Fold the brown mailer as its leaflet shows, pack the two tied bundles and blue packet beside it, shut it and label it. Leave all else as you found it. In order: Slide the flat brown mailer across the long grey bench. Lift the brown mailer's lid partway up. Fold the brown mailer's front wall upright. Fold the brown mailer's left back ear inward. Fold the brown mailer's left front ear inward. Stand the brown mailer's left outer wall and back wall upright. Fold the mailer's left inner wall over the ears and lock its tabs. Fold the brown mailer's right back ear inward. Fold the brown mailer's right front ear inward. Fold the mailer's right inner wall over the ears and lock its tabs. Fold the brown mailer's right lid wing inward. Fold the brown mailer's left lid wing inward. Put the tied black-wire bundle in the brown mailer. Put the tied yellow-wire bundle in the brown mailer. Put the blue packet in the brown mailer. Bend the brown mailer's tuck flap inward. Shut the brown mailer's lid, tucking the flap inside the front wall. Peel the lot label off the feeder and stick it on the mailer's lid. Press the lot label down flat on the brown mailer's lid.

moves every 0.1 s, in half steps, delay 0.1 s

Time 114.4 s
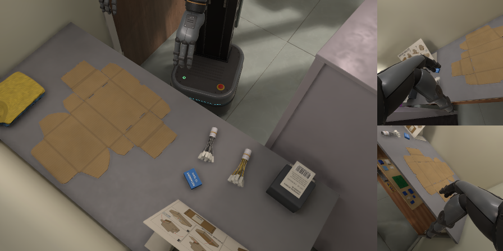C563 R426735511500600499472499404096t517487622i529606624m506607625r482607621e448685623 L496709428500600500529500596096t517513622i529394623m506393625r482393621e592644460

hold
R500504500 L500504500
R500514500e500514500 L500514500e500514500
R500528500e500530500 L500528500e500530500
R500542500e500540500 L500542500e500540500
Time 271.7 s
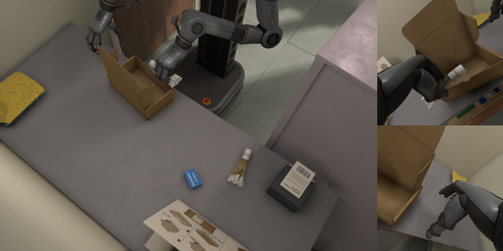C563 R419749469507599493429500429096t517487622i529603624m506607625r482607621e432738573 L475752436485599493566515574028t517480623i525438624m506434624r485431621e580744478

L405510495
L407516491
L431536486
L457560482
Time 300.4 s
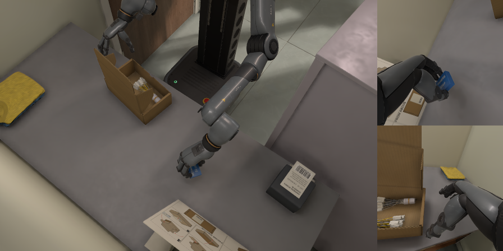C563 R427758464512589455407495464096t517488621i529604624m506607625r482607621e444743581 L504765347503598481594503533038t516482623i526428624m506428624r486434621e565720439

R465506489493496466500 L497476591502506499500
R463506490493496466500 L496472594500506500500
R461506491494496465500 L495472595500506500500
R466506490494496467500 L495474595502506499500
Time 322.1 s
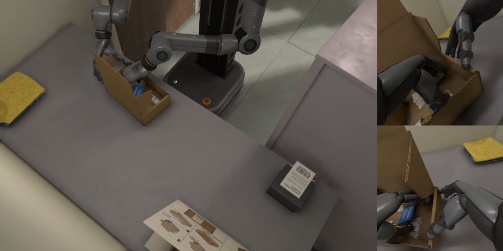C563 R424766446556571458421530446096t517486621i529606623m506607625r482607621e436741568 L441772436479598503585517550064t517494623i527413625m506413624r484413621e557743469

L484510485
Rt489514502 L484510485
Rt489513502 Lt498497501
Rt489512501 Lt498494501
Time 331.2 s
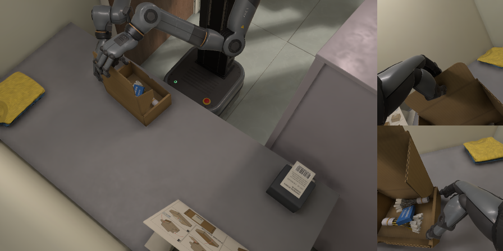C563 R424766446557571458422530446096t517486621i529602625m506607625r482607621e436741568 L432718416466590472562544565021t517470622i525435623m506430624r485429621e539733457

Lt500502501i500499501m500502500r500502500
Rt491508501 Lt500496500i500503500m500505500r500505500
Lt500495500i500503500m500505500r500505500
Lt500495500i500504500m500505500r500505500
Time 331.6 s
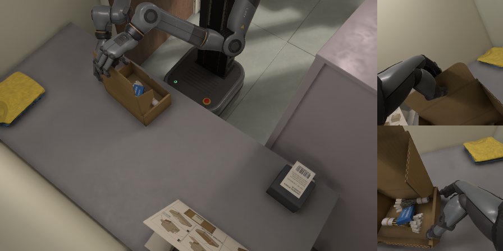C563 R424766446556571458422530446096t517485620i529602625m506607625r482607621e436741568 L432719416466590472562544565023t517473623i525433624m506434625r486433621e539733457

Lt500496500i500503500m500505500r500505500
Lt500497500i500504500m500505500r500505500
Lt500496500i500504500m500505500r500506500
Lt500496500i500504500m500505500r500506500
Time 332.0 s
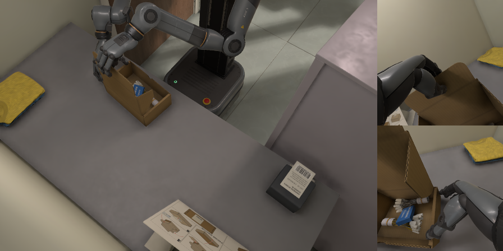C563 R424766446556571458422530446096t517485621i529602625m506607625r482607621e436741568 L432718416466590472562544565015t517469623i525437624m506439625r486439621e539733457

Lt500496500i500504500m500505500r501506500
Lt500496500i500504500m500505500r501506500
Lt500495500i500504500m500505500r500505500
Lt500497500i500504500m500505500
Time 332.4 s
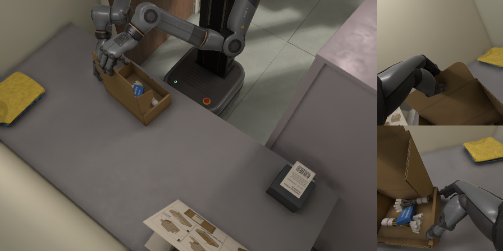C563 R424766446556571458422530446096t517485621i529603625m506607625r482607621e436741568 L432718416466590472562544565006t517465624i525441624m506445625r487446622e539733457

Lt500500499i500504500r500501499
Li500504500m500501499
Li500504500
Lt501486496i500504498m500504498r500501499
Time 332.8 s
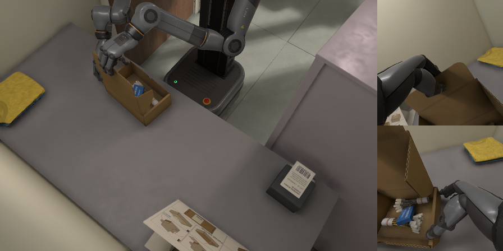C563 R424766446556571458422530446096t517486621i529603625m506607625r482607621e436741568 L432718416466590472562544565003t516467623i524446625m506448625r487447621e539733457

Lt503474491i499510495m500508497r500503499
Lt505464484i499516492m500511495r500504498
Lm500511494r500505498
hold
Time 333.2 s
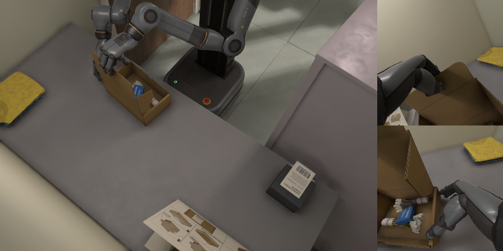C563 R424766446556571458422530446096t517486621i529603625m506607625r482607621e436741568 L432719416466590472562544565000t516462623i524447624m506448625r487447621e539733457

Li499516492m500512493
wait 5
L498500497498498501500
L500502500491498509500
L503504500481500518500
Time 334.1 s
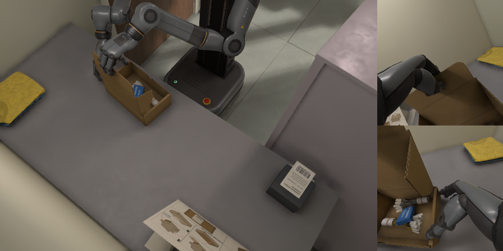C563 R424766446556571458422530446096t517486621i529603625m506607625r482607621e436741568 L432719416466589471561545565000t516462623i524447624m506448625r487447621e539733457

L505506504473500524500
L505506504472500526500
L504506502472500526500e542524527
L504508502472500526500
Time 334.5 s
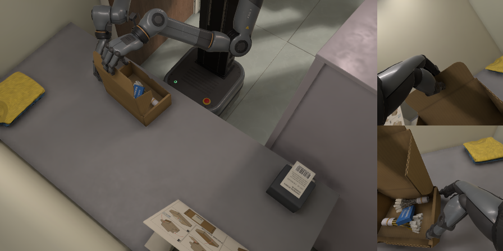C563 R424766446556571458422530446096t517486621i529603624m506607625r482607621e436741568 L433719417452576456552565555000t516462623i524447624m506448625r487447621e547738462

L504508502473500527500
L504508502473500527500
L503508500473500527500e521520542
Rt490508500 L504510502471500528500e520514530
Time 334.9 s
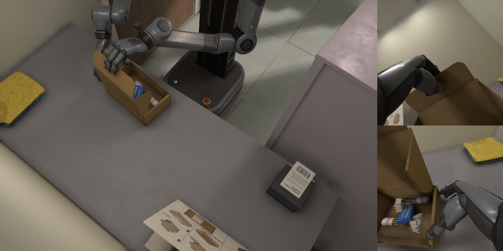C563 R424766446556571458422530446096t517486621i529603624m506607625r482607621e436741568 L434720418440557444539582541000t516462623i524447624m506448625r487447621e553743469

L505516504472500526500t506468484i499515493m500512493r500506497e525504507
Rt490508501 L509522506472500526500
Rt490507500 L510522507473500527500
L513526508473500527500
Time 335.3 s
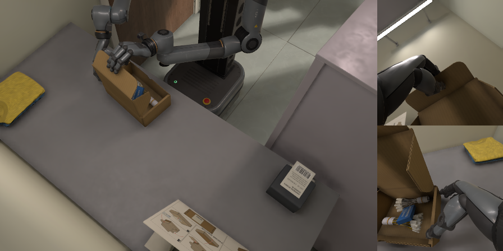C563 R424766446556571458421530446096t517486621i529603624m506607625r482607621e436741568 L435722420432533435523594523000t517462623i524447624m506448625r487447621e559745472

L518536514474500526500
L525550521478500524500t505470485m500514492
L526562523481500518500
L525566521486500515500
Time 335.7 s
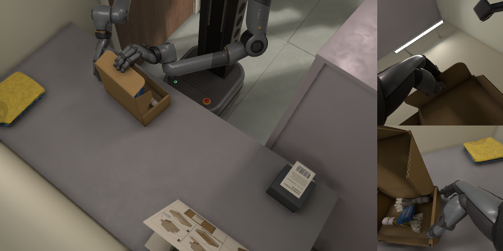C563 R424766446556571458421530446096t517487621i529604624m506607625r482607621e436741568 L440728425428508431506600506000t517461623i524448623m506448625r487447620e563741464

L515548511493500507500
Rt489507500 L506528501
hold
hold
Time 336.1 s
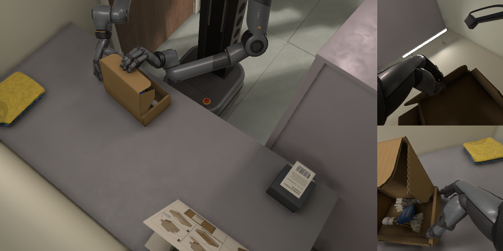C563 R424766447556571458421530446096t517487621i529604624m506607625r482607621e436741568 L443734428428499431500600499000t516462623i524448623m506447624r487448620e564741464

Li499513494m500515492r500503499
hold
Lt505473488i499512494m500513493
L497512492508500494500t502487496i500506498m500506497r500502499
L498502494513500491500t500501500i500501500m500501500r500500499
L499494496515500487500i500499500m500499500r500499500
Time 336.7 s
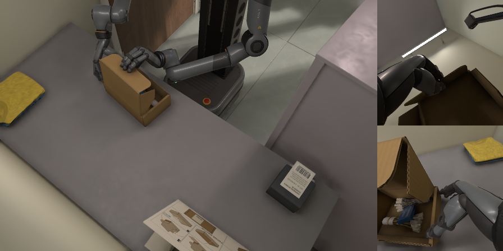C563 R424766446556571458422530446096t517487621i529604624m506607625r482607621e436741568 L443733428428501431502600500000t516462623i524447624m506447624r487448620e564741464

L500488497515500487500t500501500i500498500m500498500r500498500
L502484499516500488500t500501500i500498500m500498500r500498500
L503482500515500489500t500503500i500497500m500496500r500496500e516508523
L501482502512500489500t500509500i501489500m500490500r499492500e513510525
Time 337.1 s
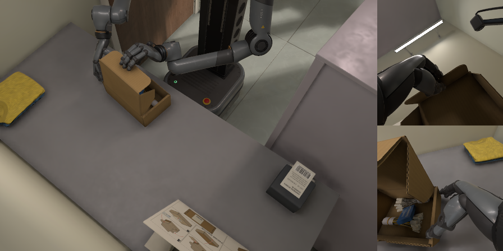C563 R424766446557571458422530446096t517487621i529604624m506607625r482607621e435741568 L444730428428515432511599511004t516464623i524444624m506444625r487445620e568742466

L501482502512500489500t500514500i502483500m500483500r499485500
L509480509517500485500t500517500i502478499m500485499r498480500
L518478519522500479500i501486500m500487500r498483499
L526478528527500476500i500495501m500494500r499490500
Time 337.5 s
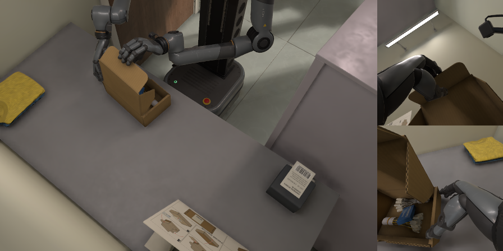C563 R424766446557571458422531446096t517486621i529604624m506607625r482607621e435741568 L445726430430530435521595521037t516479624i526425624m506427624r485426620e571744473

L527474530527500476500r500498501e495524602
L521472522524498475500r500502501e489512557
L512476516524498475500e483502507
L501480512526500474500
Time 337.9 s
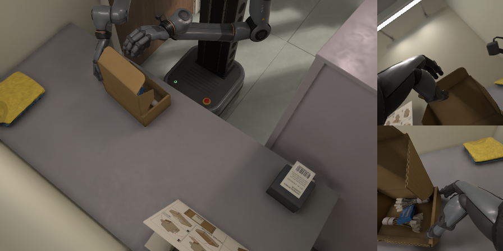C563 R424766446556571458422530446096t517487621i529604624m506607625r482607621e436741568 L451721437439556444538583541044t516484623i526423625m506423625r485422621e570749490

L494480509527500473500
L490480507527500473500e444494454
L487480507527500473500e441488439
L486482498526500474500e437480430
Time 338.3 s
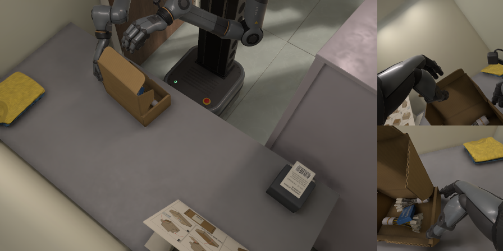C563 R424766446557571458422530446096t517487621i529604624m506607625r482607621e436741568 L451717439450574456551567554044t516484623i526423625m506423625r485423621e563748484

L483482490526500474500e431472429
L477486482527500473500e430464430
L471488474527500473500e429454433
Rt489507500 L469490468526500474500e434450437
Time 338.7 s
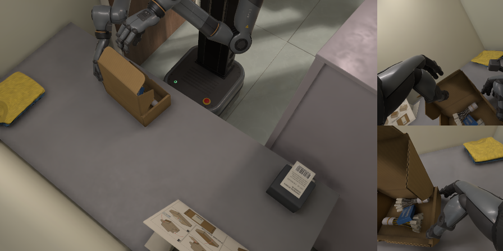C563 R424766446556571458422530446096t517487621i529604624m506607625r482607621e435741568 L447714438465589472562545564044t516484623i526423625m506423625r485423621e549743469

L468492466526498474500e439446440
L468496466526498474500e447442444
L468500466527500476500e454440450
L468510466527500476500e460442455
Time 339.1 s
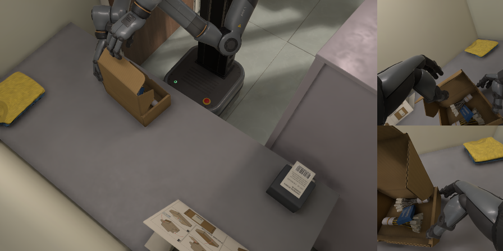C563 R424766446556571458422530446096t517487621i529604624m506607625r482607621e436740568 L442713432484598490568519571044t516484623i526423625m506423625r485423621e535731456

L467518465527500476500e463442460
L469522463527500476500e467440465
L467524465527500476500e468440469
L467526465525500477500e460442479
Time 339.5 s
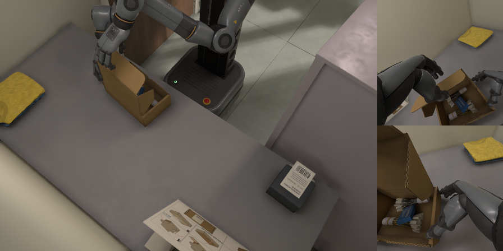C563 R424766446556571458422530446096t517486621i529604624m506607625r482607621e436740568 L436717425503599510569491572044t516484623i526423625m506423625r485423621e527718447

L468528466525500477500e458440486
L475522476517500483500t501498500e470454492
L489512488507498493500
hold
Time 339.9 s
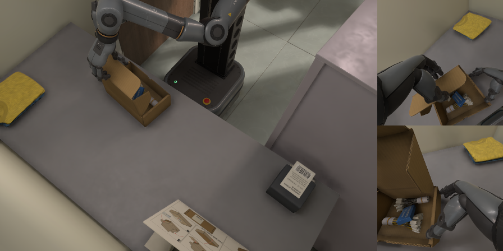C563 R424766446557571458422530446096t517486621i529604624m506607625r482607621e436741568 L431721420517595525566470569046t516486623i526423625m506423625r485423621e519706444

Lt501496500
Rt488507500
Lt501496500
hold
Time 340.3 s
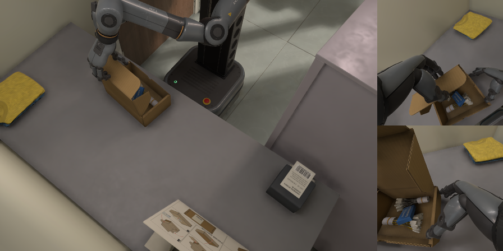C563 R424766446556571458422530446096t517487621i529604624m506607625r482607621e436741568 L431721421517595525566470569045t516485624i526423625m506423625r485423621e519706444

hold
Lt501496500
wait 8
Lt501497500
Rt489507500
hold
hold
Lt502498500
hold
hold
hold
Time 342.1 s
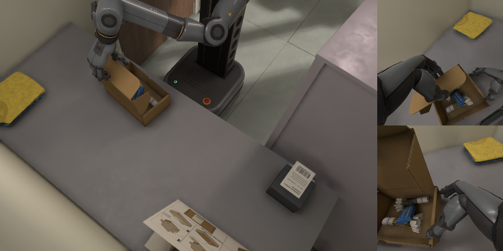C563 R424766446556571458422530446096t517487621i529604624m506607625r482607621e436741568 L431721421517595525566470569044t517483624i526423625m506423625r485423621e519706444

Lt501498499
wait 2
L488514487
L474532472t500499500e495482494
L487542482498498501500e513496488
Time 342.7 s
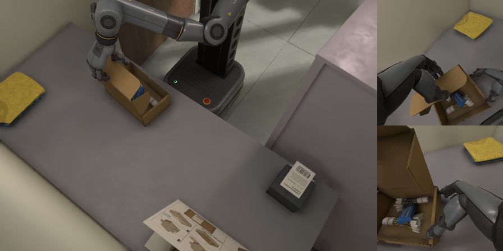C563 R424766446556571458421530446096t517487621i529604624m506607625r482607621e436741568 L430722419517595525566470569045t518484623i526423625m506423625r485423621e519705444

L517540513496498505500
L543542543496500505500
L559554558497500502500t500494500
L556566553495500504500t499492500m500496502
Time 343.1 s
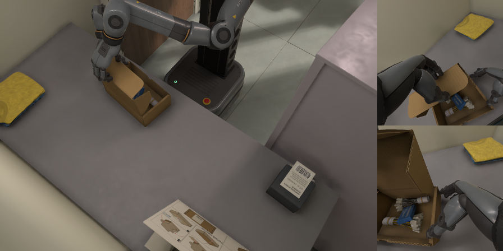C563 R424766447556571458421530446096t517488621i529604624m506607625r482607621e436741568 L434725423511597519567478571046t517489624i526425624m506426623r485423621e524709442

L545574542490500507500t500491500i500499501m500496502r500505500
L534576530485500511500t500486499i500499501m500496502r501506500
R493508490502500499500 L474498472509500491500t501480498i500500501m500496502
hold
